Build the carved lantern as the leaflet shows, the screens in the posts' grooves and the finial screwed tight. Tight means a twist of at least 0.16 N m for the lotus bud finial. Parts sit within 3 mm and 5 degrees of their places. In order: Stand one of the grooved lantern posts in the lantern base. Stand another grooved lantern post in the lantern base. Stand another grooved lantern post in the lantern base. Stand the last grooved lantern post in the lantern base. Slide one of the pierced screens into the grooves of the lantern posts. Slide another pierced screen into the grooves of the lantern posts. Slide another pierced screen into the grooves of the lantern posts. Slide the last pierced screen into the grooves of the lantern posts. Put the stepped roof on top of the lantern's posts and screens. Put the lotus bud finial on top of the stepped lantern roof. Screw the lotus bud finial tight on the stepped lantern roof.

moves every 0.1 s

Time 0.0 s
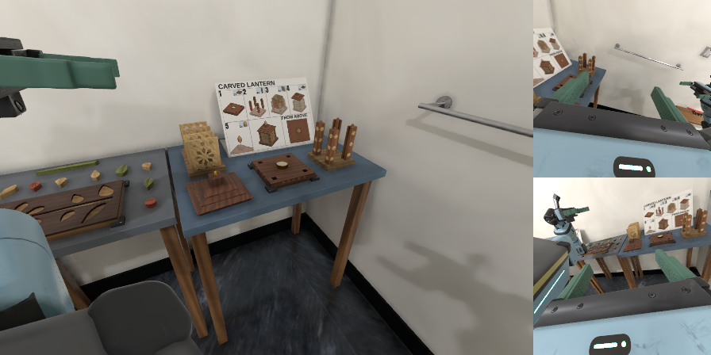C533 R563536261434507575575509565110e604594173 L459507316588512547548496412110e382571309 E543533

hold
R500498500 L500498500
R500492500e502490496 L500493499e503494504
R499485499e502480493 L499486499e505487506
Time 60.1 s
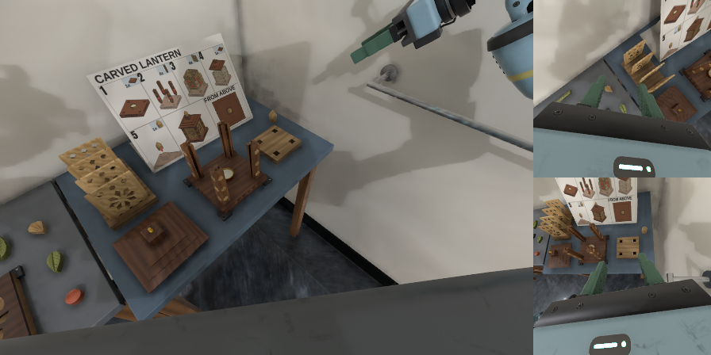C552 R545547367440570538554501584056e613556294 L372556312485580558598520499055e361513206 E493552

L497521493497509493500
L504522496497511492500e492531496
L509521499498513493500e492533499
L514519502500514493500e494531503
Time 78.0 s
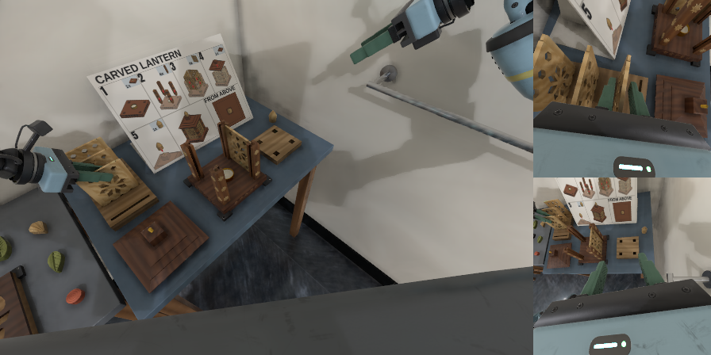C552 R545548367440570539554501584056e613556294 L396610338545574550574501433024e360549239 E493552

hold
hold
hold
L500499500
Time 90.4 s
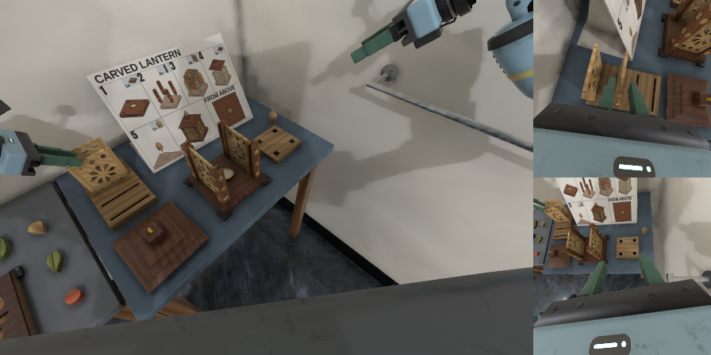C552 R545547367440570539554501584056e613555294 L380602343545574550574500433024e361543242 E493552

L507512508
L507512509
L508512509
L507511508
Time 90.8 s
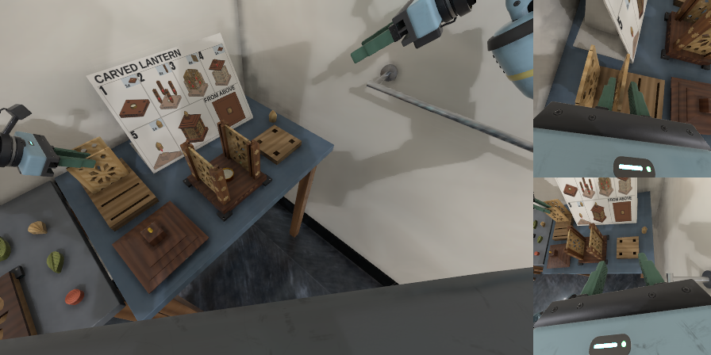C552 R545547366440570539554501584056e613555294 L384607347545574550574500433024e363545246 E493552

L505508506
L503506504
hold
hold
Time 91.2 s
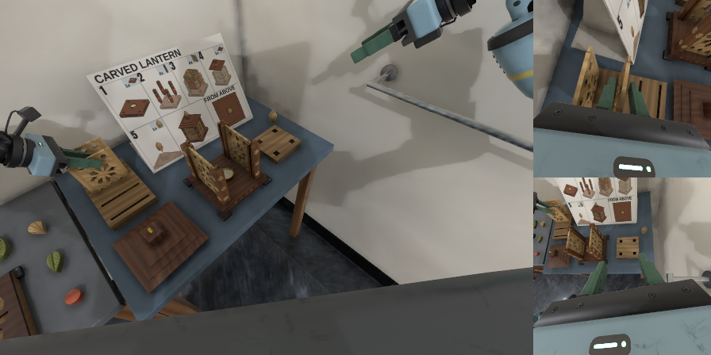C552 R545547366440570539554501584056e613555294 L385610348545574550574500433024e364546248 E493552

L500500500500500500476
hold
hold
hold
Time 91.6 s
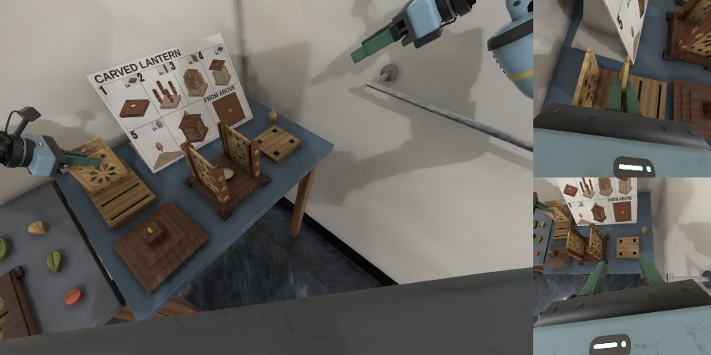C552 R545547367440570539554501584056e613555294 L385610348545574550574500433006e364546248 E493552

L500499500
L500496500
L500493500
L500487499
L500482499e498490497
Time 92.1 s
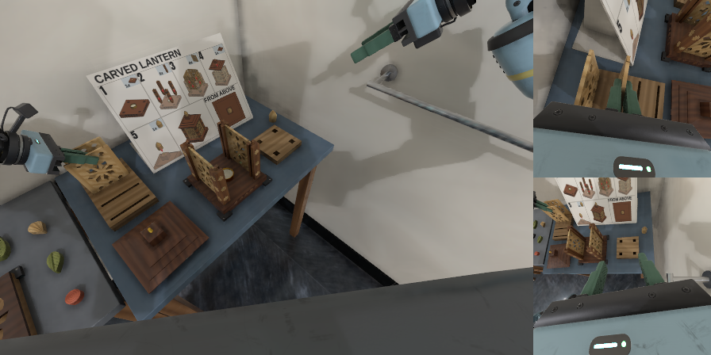C552 R545547366440570538554501584056e613555294 L385606348545574550574500433006e363545248 E493552

L504477500e499487498
L510475502
L519474505
L529477506500501501500
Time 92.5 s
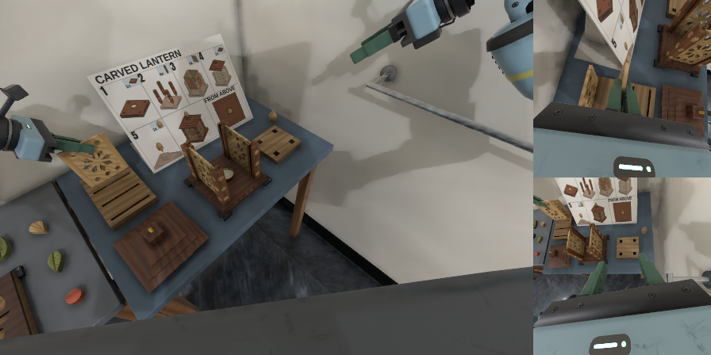C552 R545548367440570538554501584056e613556294 L389597350545574550574500433006e363540248 E493552

L538476508
L544478509
L546479509e509485515
L546478510e512481518
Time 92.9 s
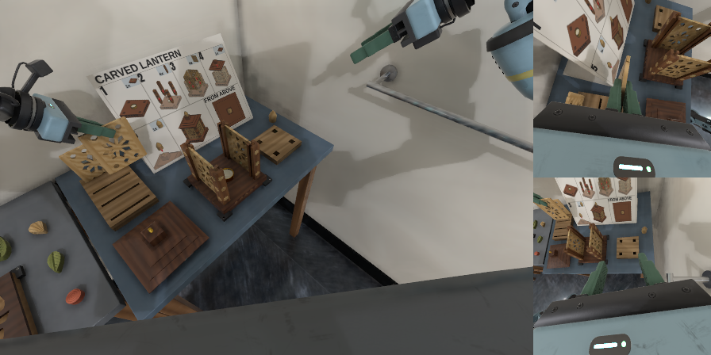C552 R545547367440570539555501584056e613556294 L407587353545574550574501432006e366534253 E493552

L546477510
L546477510
L547479509
L547478510
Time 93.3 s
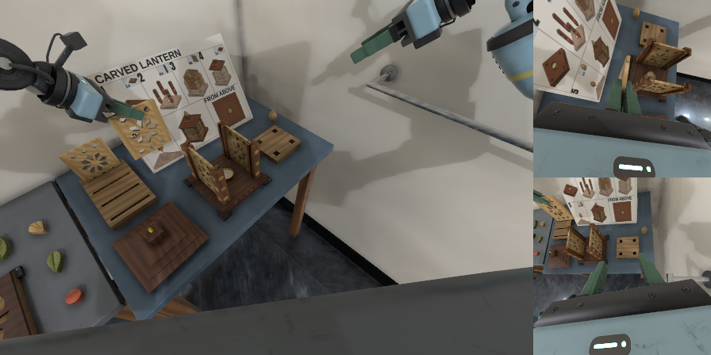C552 R545547367440570539554501584056e613556294 L427577358546574550574500432006e373526261 E493552

L547478510
L546478510e524480521
L545479509e526480519
L543481509e526483518
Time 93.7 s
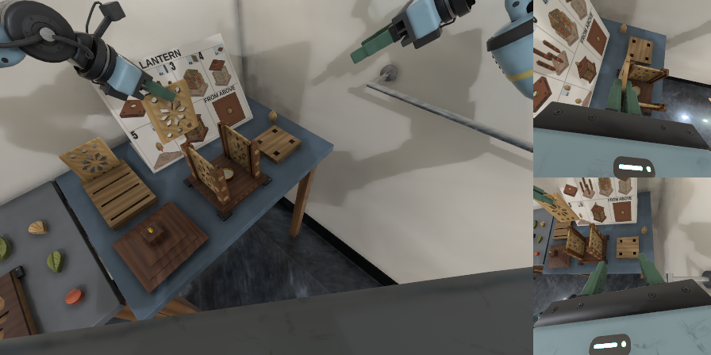C552 R545547367440570539554501584056e613556294 L448567362546573550573500432006e383518270 E493552

L535489508e524489517
L527495506
L516505503
L508507502
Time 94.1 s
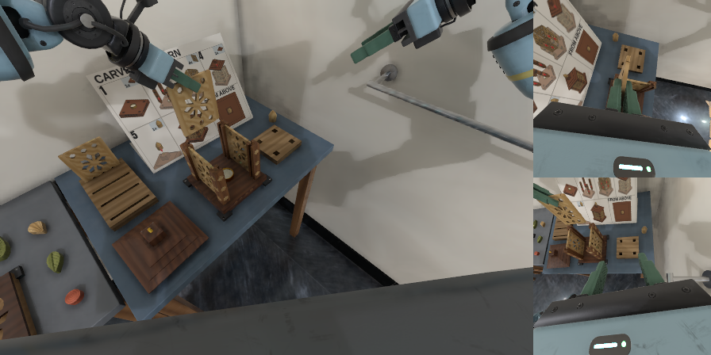C552 R545547366440570539555501584056e613555294 L460565365546573550573500432006e391515276 E493552

L502508501
L500507500
hold
hold
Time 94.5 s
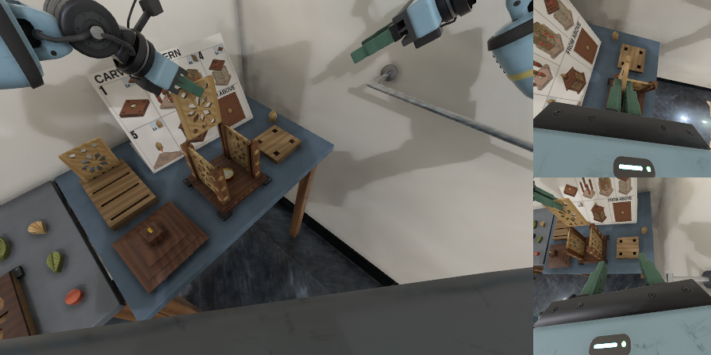C552 R545547366440570539554501584056e613555294 L460568365546573550573500432006e392516276 E493552

hold
L500500500
L499501501
L499502502500499500500
L499503501
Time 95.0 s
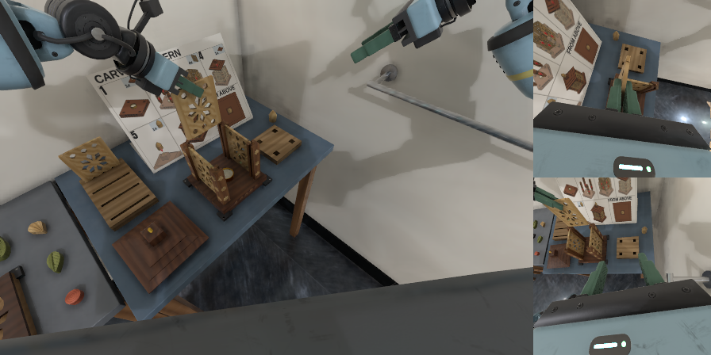C552 R545547366440570539554501584056e613555294 L460568366546573550574500433006e392516277 E493552

L500504500
L500505500
L500506500
L500506500
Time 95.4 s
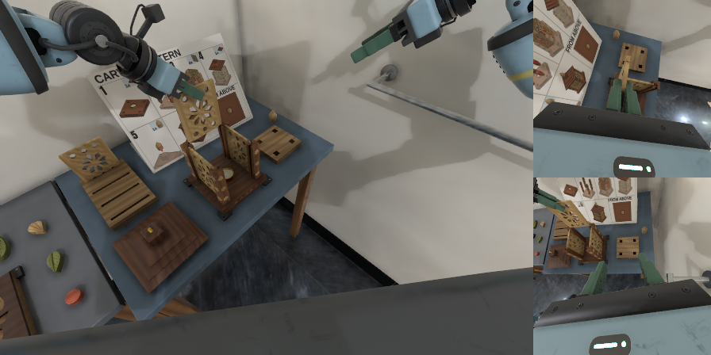C552 R545547367440570539554501584056e613555294 L460571366546573550574500433006e392517277 E493552

L500506500
L500505500
L500505500
L500504500
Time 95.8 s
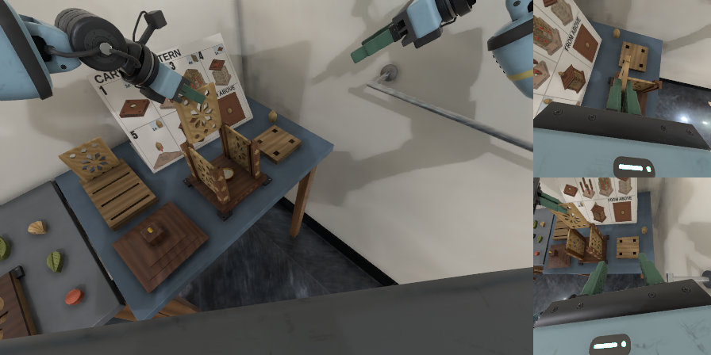C552 R545547367440570539554501584056e613555294 L460573366546573550574500433006e392518277 E493552

hold
hold
L500500500
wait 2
L500504500
L500509500
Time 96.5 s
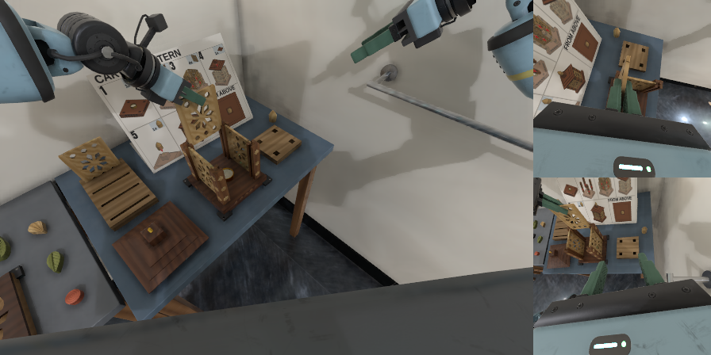C552 R545547367440570539554501584056e613555294 L460574366546573550574500433006e392519277 E493552

L500516500
L500521500
L500525500499500499500
L501526501
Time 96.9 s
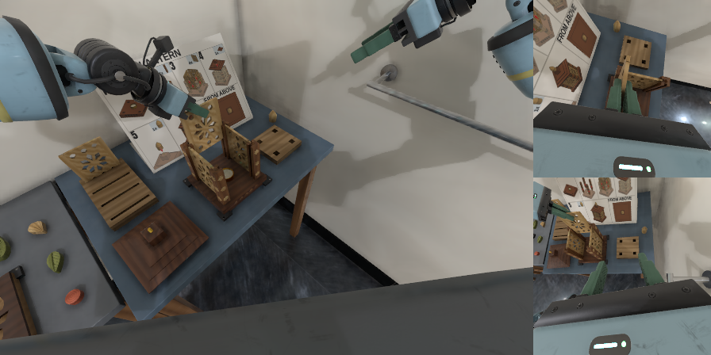C552 R545547367440570539554501584056e613555294 L460584366546573550574499433006e392523279 E493552

L500527500
L500527500
L500527500e504510505
L501525500
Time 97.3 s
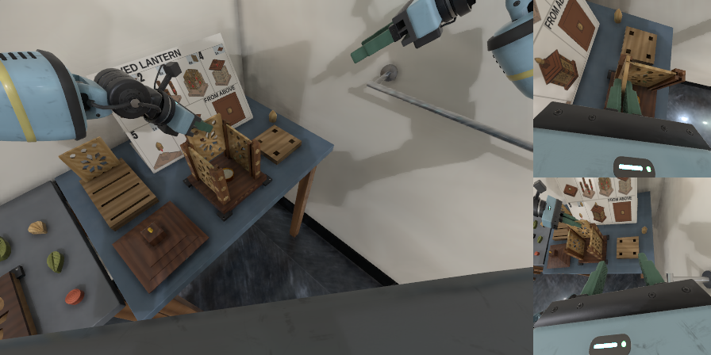C552 R545547367440570539554501584056e613556294 L460596366546573550574499433006e393528281 E493552

L501521500
L500518500
L500513500
L501509500
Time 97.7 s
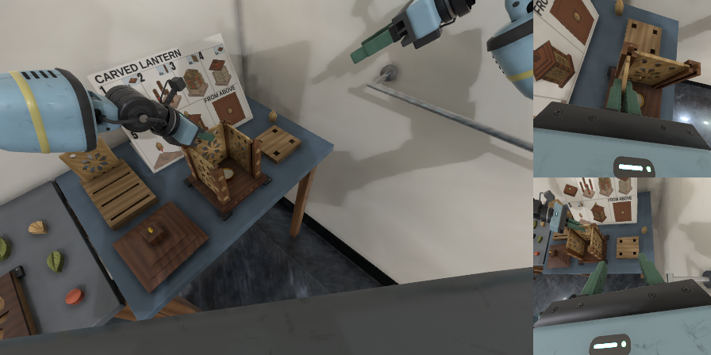C552 R545547367440570539554501584056e613556294 L460603366546574549574499433006e394532282 E493552

L501506500
L501504501
hold
hold
hold
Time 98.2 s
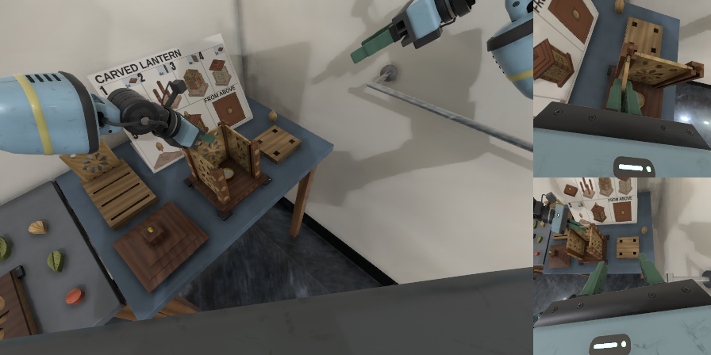C552 R545547367440570539554500584056e613556294 L460604366546574549574499433006e394533283 E493552

L500500501500500500500
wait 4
L500500500500500500500
hold
hold
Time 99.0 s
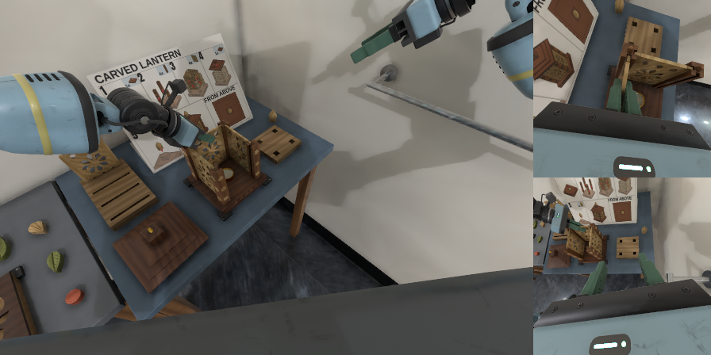C552 R545547367440570539554501584056e613556294 L460604366546574549574499433006e394532282 E493552

hold
L500500500500500500518
hold
hold
hold
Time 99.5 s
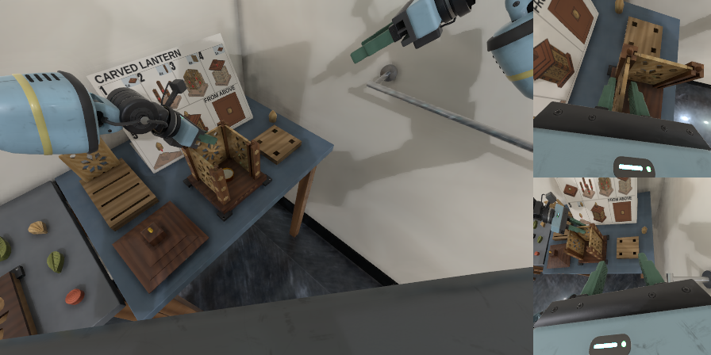C552 R545547367440570539554501584056e613556294 L460604366546574549574499433024e394532282 E493552

L500499500
L500496499
L499491498501500499500
L497485497
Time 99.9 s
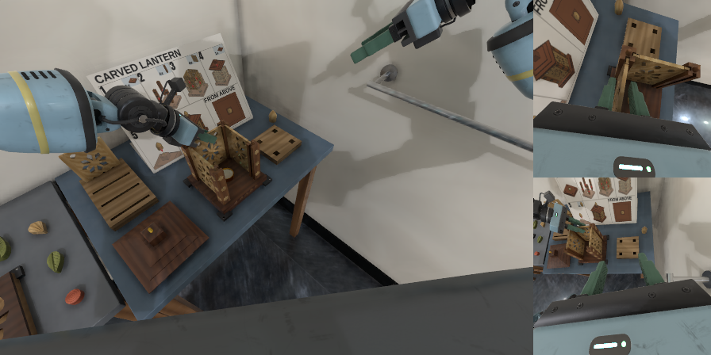C552 R545547367440570539554501584056e613556294 L460602366546574550574499433024e393531282 E493552

L494479496500500500500
L491475495
L486476494500500500512
L477481493
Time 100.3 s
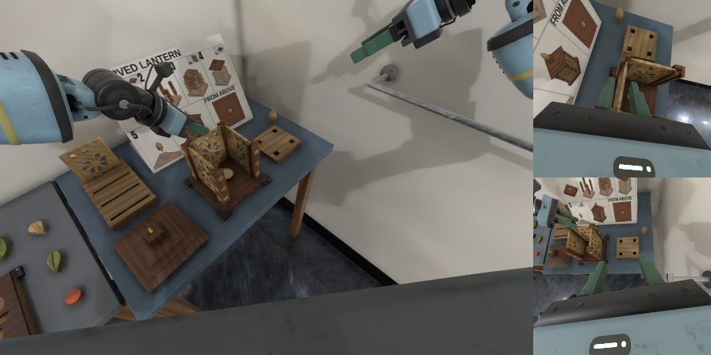C552 R545547367440570539554501584056e613556294 L456592364546573550574499433033e388527277 E493552

L467487493
L458494493
L452499493
L448501493e476508475
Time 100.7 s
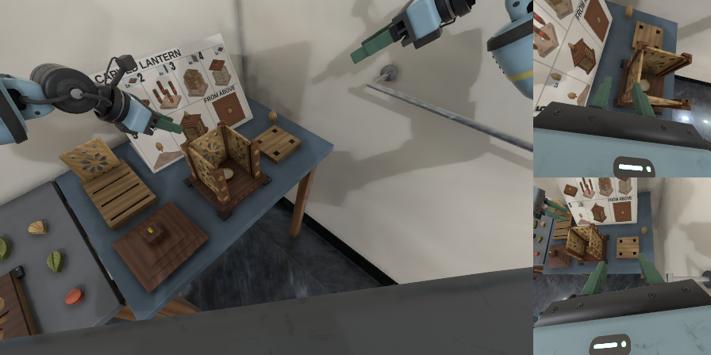C552 R545547367440570539554501584056e613556294 L439589360546573550574499433036e378530268 E493552

L448501493e479510477
L449500493e481510477
L448502492
L448501493
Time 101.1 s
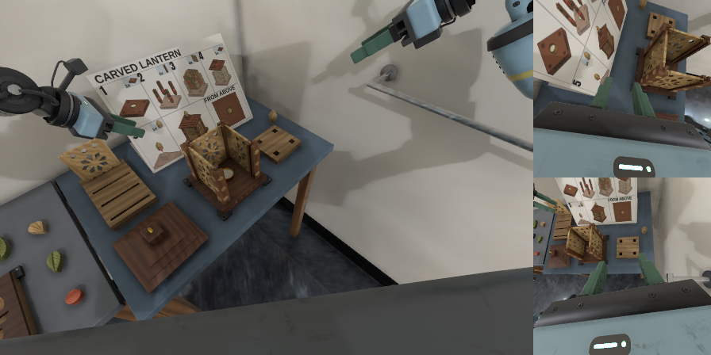C552 R545547367440570539554501584056e613556294 L416589357546573550574500433036e369534258 E493552

L447502493
L448501493
L449501493
L448501493
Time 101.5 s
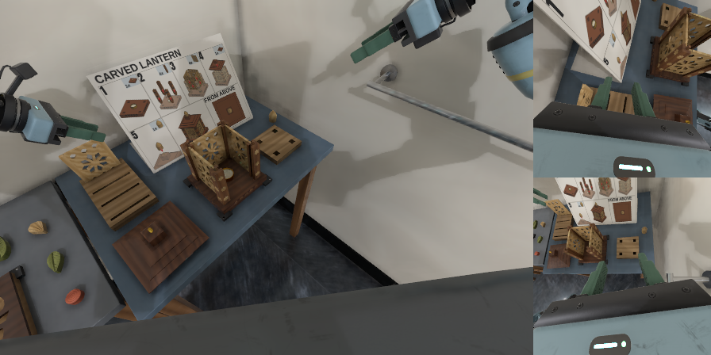C552 R545547367440570539554501584056e613556294 L393590353545574550574500433036e365538250 E493552

L448502494
L452503495501500500500e499502497
L458506496e500503501
L469510498
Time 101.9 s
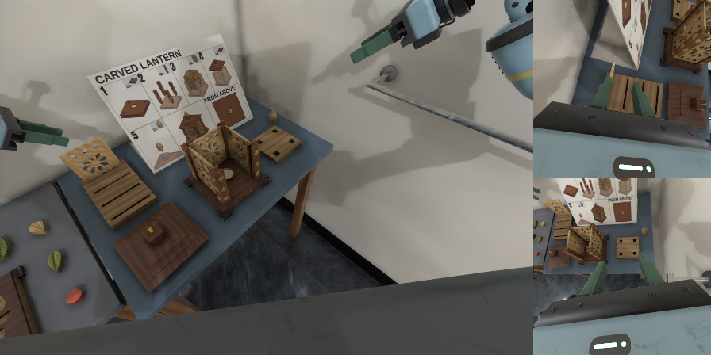C552 R545547367440570539554500584056e613556294 L372591351545573551574500433036e364540249 E493552

L481517500
L493516504
L500518505
L502514504
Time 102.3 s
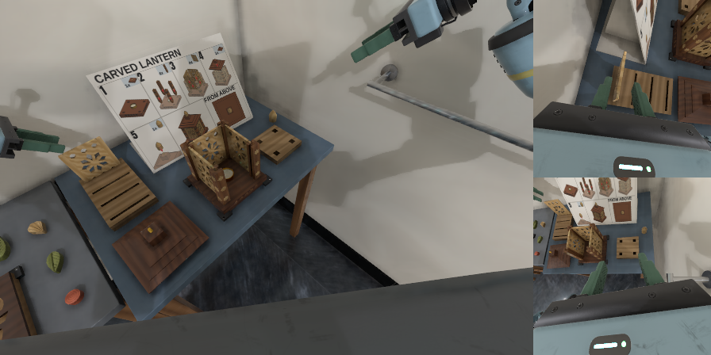C552 R545547366440570539554501584056e613555294 L368598351545574550574500433036e365544252 E493552

L502508502
hold
hold
L500500500
hold
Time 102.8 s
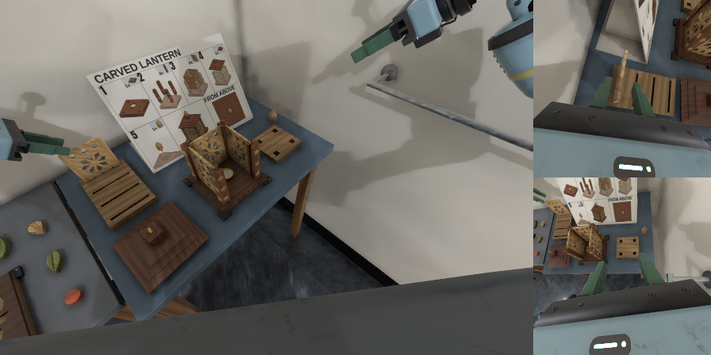C552 R545547366440570539554501584056e613555294 L368600351545574551574501433036e366544252 E493552

L500501501500500500488
L501503502
L503505503
L505508506
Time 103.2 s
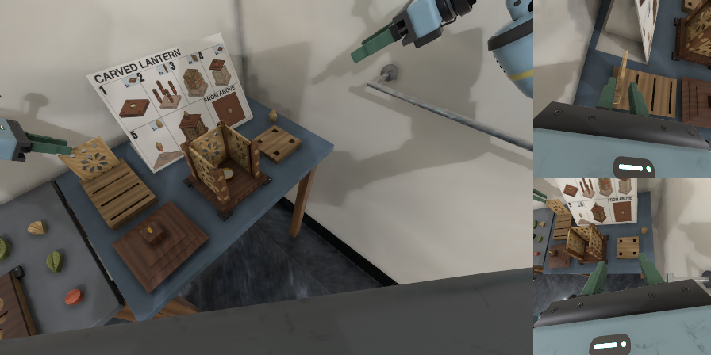C552 R545547366440570539554501584056e613555294 L369601353545574550574501433024e366545253 E493552

L507511508
L508512509
L508511509
L507511508499500500500
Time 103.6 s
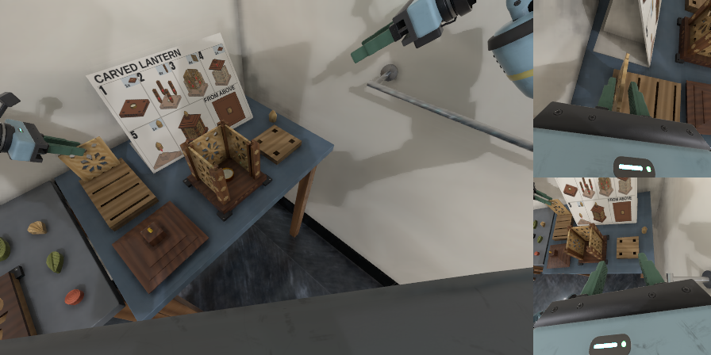C552 R545547366440570539554501584056e613555294 L372607356545574550574500433024e369548257 E493552

L506510507
L505508505
L503505503
hold
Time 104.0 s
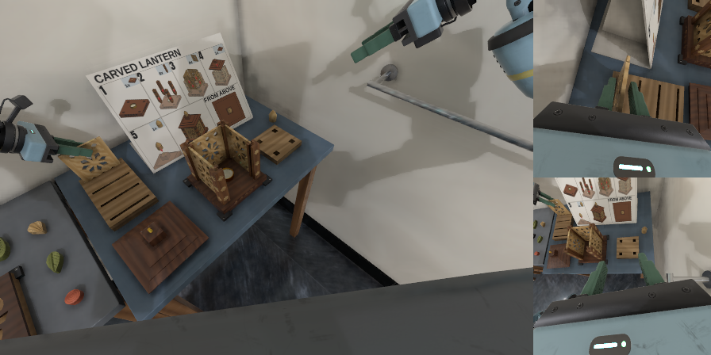C552 R545547366440570539554501584056e613555294 L374609358545574550574500433024e371549260 E493552

hold
L500500500500500500476
hold
hold
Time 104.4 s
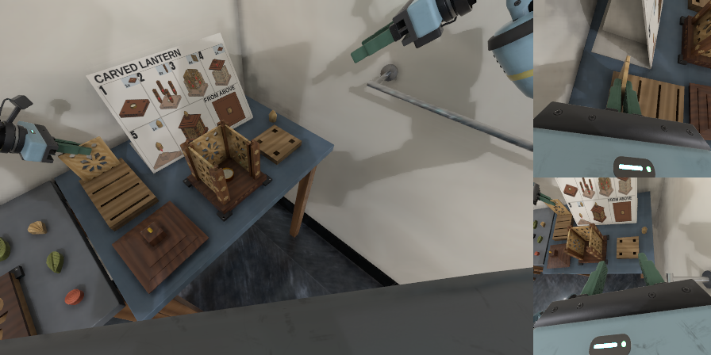C552 R545547366440570539554501584056e613555294 L374609358545574550574500433006e371549260 E493552

hold
hold
L500497500
L500494500
L500488500
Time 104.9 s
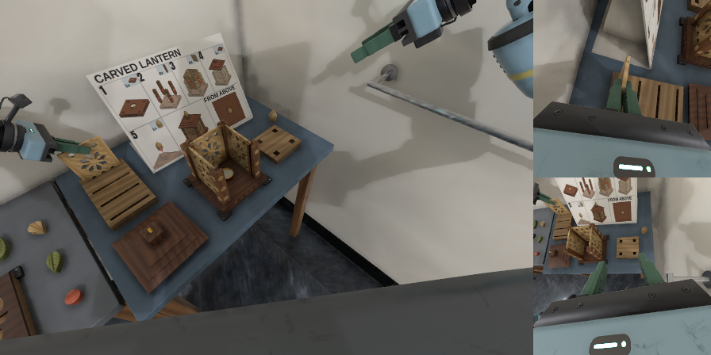C552 R545547366440570539554501584056e613555294 L374608358545574550574500433006e371549260 E493552

L500483500
L502478499
L507474498
L517473496
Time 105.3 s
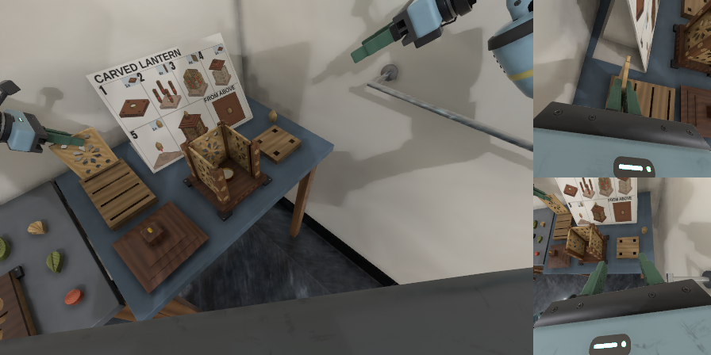C552 R545547366440570539554501584056e613555294 L375599358545574550574500433006e369544258 E493552

L525473494e493479487
L533473492e493480487
L540473490
L544476489499501501500
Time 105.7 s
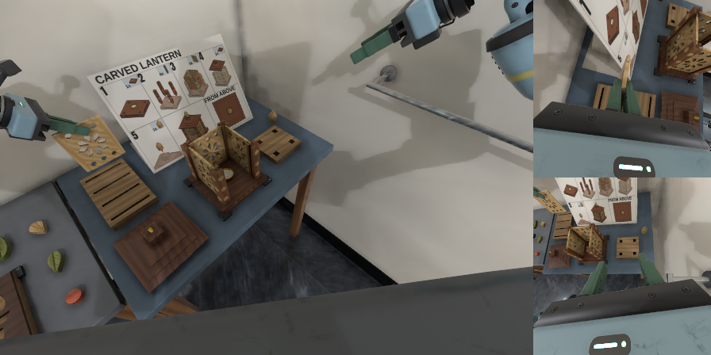C552 R545548367440570538554501584056e613556294 L389588355545574550574500433006e366537253 E493552

L543473490
L544473490500500500500
L544474489
L544473489500500500500e503481501
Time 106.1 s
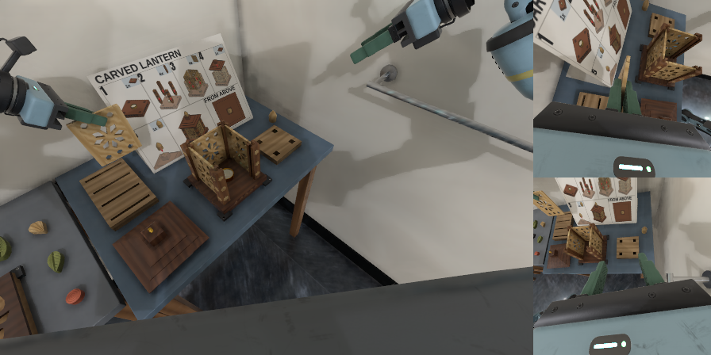C552 R545548367440570538554501584056e613556294 L408577351545574550574500433006e365531250 E493552

L544474490e505479504
L544475491
L545476491
L546481492
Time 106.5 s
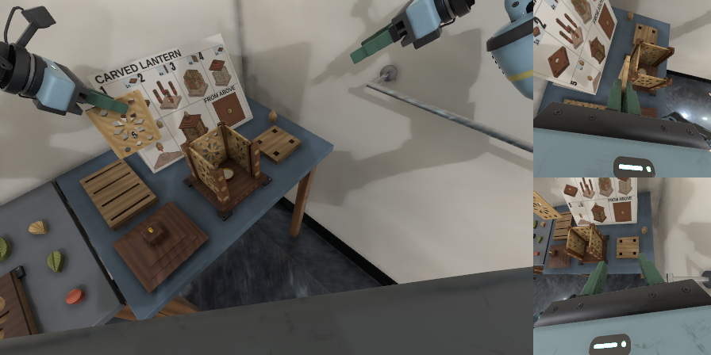C552 R545548367440570538554501584056e613556294 L428566347545574550574500433006e368522252 E493552

L547486494500500500500
L549491496e518480517
L552496498
L553499499
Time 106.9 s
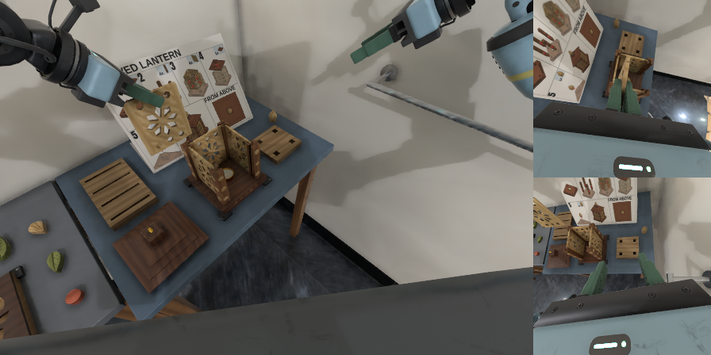C552 R545547367440570538554501584056e613556294 L449561346546574550574500433006e376514260 E493552

L552500499
L550500499
L549501499501500500500e533484522
L541505499e531487519
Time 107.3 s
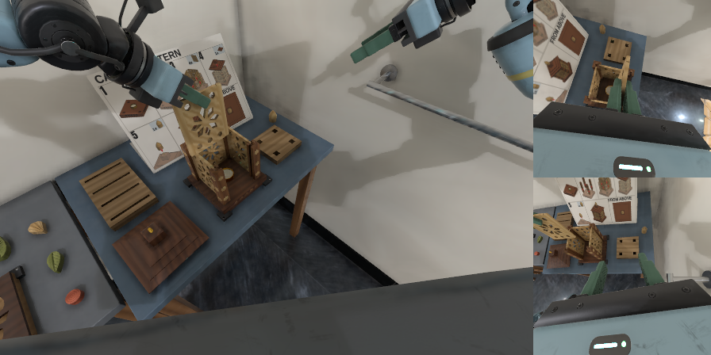C552 R545547367440570539554501584056e613555294 L471561346546574550574500433006e389508270 E493552

L533508500
L519511500
L509512500
L503510500
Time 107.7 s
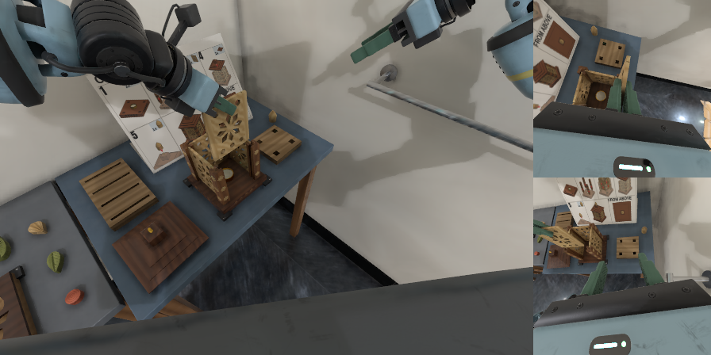C552 R545547367440570539554501584056e613556294 L481566346546574550574500433006e396506275 E493552

L501507500
hold
hold
L500500500
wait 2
L500501499
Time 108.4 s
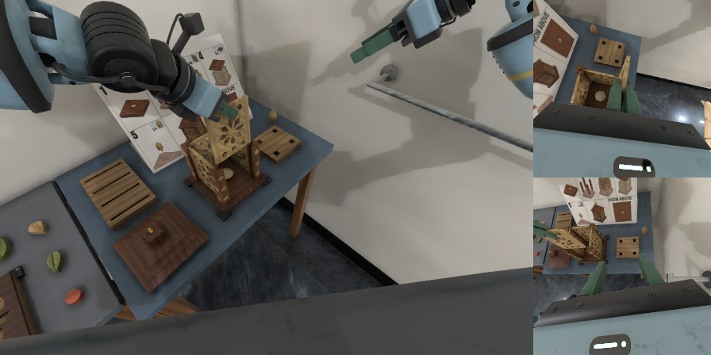C552 R545547367440570539554501584056e613556294 L482568346546574550574500432006e397507276 E493552

L501502499500500499500
L501503499
L500504499
L500505500
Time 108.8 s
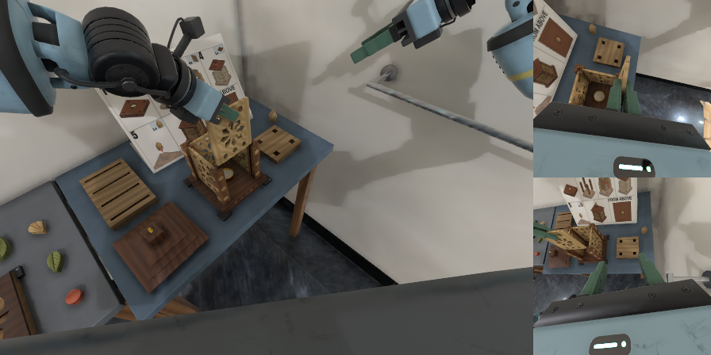C552 R545547367440570539554501584056e613556294 L482569345546573550574499432006e396508276 E493552

L500505500
L500505500
L500505500
L501506500
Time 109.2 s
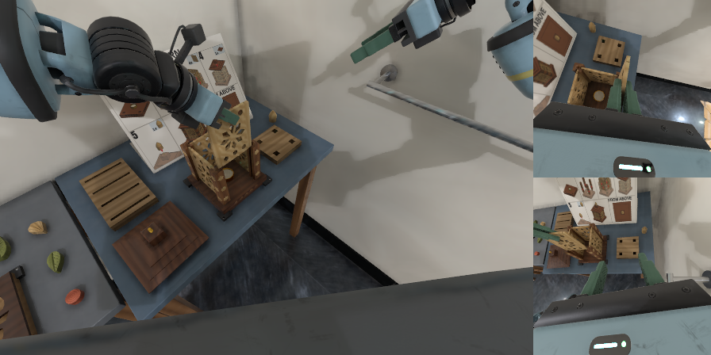C552 R545547367440570539554501584056e613556294 L482571345546573550574499432006e396509276 E493552

L501505500
L500504500
L500503500
hold
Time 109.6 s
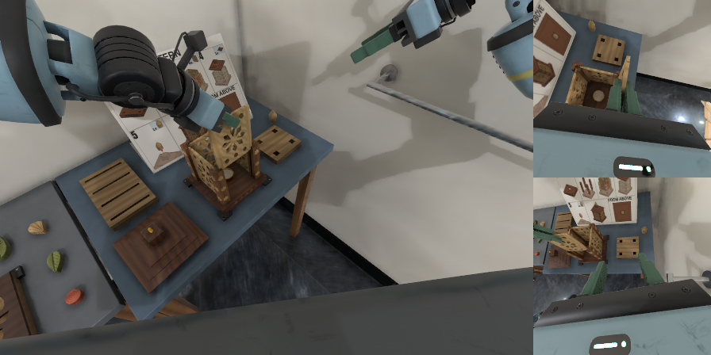C552 R545547367440570539554501584056e613556294 L482573345546573550574499432006e397510277 E493552

hold
hold
L500504500
L500509500e501503502
L500516500e502506504
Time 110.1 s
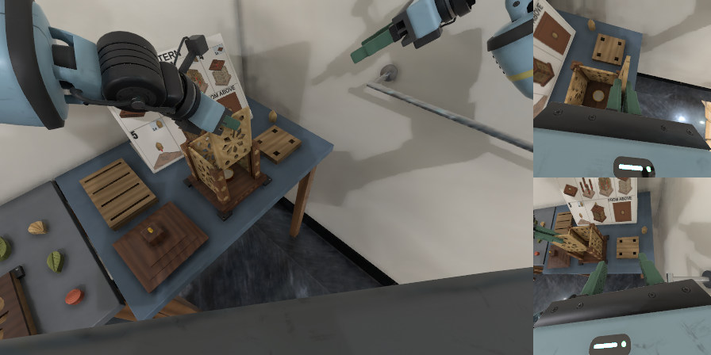C552 R545547367440570539554501584056e613556294 L482575345546573550574499432006e397510278 E493552

L500521500e502508505
L500525500e502510506
L500526501
L501526501500500499500
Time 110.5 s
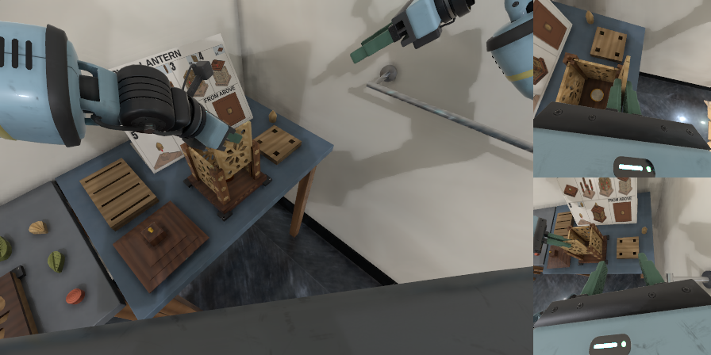C552 R545548367440570539554500584056e613556294 L482586346546573550574499432006e398515280 E493552

L501528500
L500526500
L500525500e502517506
L501521500
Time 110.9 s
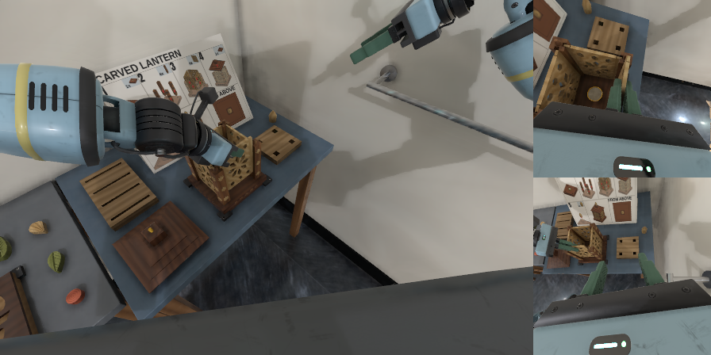C552 R545548367440570539555501584056e613556294 L482597346547573549574498432006e398524283 E493552

L501517500
L501512501
L501509501
L501505501
